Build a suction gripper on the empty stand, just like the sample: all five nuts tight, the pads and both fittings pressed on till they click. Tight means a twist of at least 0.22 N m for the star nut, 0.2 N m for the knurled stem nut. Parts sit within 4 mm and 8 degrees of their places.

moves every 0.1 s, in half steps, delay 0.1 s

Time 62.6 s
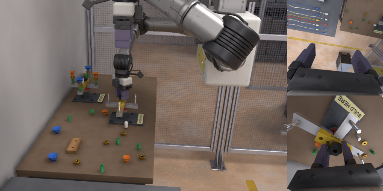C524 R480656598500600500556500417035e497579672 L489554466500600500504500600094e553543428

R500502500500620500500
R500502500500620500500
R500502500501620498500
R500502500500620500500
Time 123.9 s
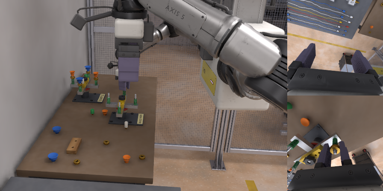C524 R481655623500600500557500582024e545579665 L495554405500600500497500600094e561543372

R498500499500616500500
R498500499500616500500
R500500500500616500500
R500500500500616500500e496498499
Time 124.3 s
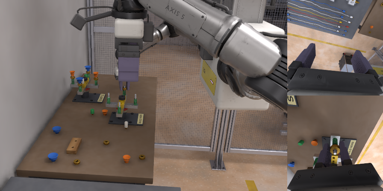C524 R481655623500600500599500510024e545579665 L495554405500600500497500600094e561543372

R500500500500608500510
R500500500500568500507
hold
hold
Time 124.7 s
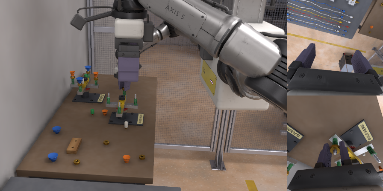C524 R481655623500600500582500442024e545579665 L494554405500600500497500600094e561543372

hold
hold
R500500500500492500500
R500500500500452500500
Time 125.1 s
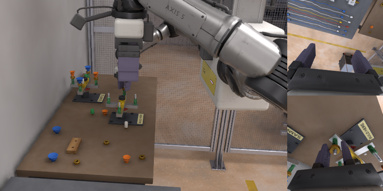C524 R481655623500600500581500441031e545579665 L494554405500600500497500600094e561543372

R500500500500406500500
R500500500500386500500
R500500500500382500500
R500500500500380500500e494496498
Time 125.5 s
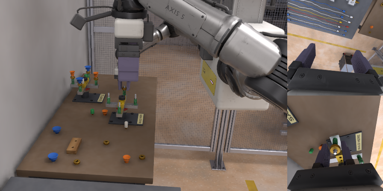C524 R481655623500600500600500494031e545579665 L494554405500600500497500600094e561543372

R500500500500380500500
R500500500500382500500
R500502500500382500500
R500500500499380502500
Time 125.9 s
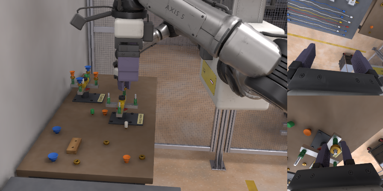C524 R481655623500600500567500574031e544578665 L494554405500600500497500600094e561542372

R500498500499380502500e496496499
R500500500500382500500
R500500500500382500500
R502500501500380500500
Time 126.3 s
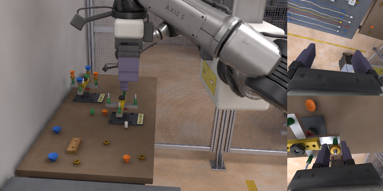C524 R481654623500600500486500599031e544578665 L494554405500600500497500600094e561543372

R500500500500382500500
R498500499500382500500e494496498
R498500499500382500500
R500500500499380502500
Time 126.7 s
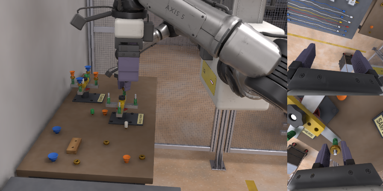C524 R481655623500600500414500551031e544578665 L494554405500600500497500600094e561542372

R502500501500380500500
R500500500500380500500e497492501
R498500499500382500500
R500498500500382500500
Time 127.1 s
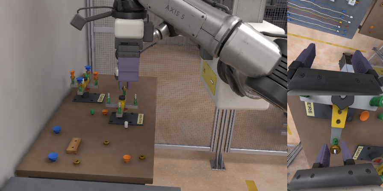C524 R481655623500600500406500466031e544577665 L494554405500600500497500600094e561543372

R502500501500380500500
R502502501500380500500
R500500500500382500500
R500500500500382500500e494496498
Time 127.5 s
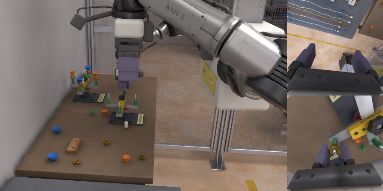C524 R481655623500600500467500406031e544577665 L494554405500600500497500600094e561543372

R500500500500388500469
R498500499500430500500
R500500500500474500500
hold
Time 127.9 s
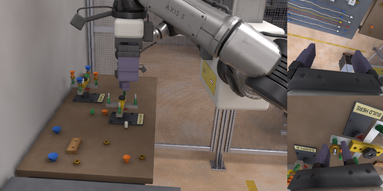C524 R481655623500600500539500408028e544577665 L494554405500600500497500600094e561542372

hold
hold
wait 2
R500500500500550500500
R500500500500600500500
